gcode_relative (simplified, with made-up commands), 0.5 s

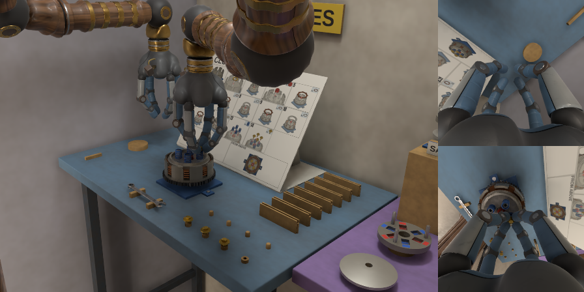R 539 366 928, -1 0 -100, 45 -89 0, 14, tips 0 -16 179, 17 0 179, 0 17 179, -17 0 179. L 614 642 933, 0 0 -100, -100 6 0, 26, tips 0 23 179, 23 0 179, 0 -23 179, -23 0 179. Base. Camera -71 -396 1307, 62 70 -36, 75 -66 1

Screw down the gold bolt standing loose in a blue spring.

T1 G91 G1 X0.5 Y-0.7 Z9.4 A0.0 B0.0 C-21.1 S6.0
T1 M100 (thumb) 0.0 1.4 -0.6
T1 M100 (middle) -0.6 -1.0 -0.2
T1 M100 (ring) 1.0 0.6 0.0
T2 G91 G1 X0.0 Y0.0 Z0.0 A0.0 B0.0 C0.0 S26.6
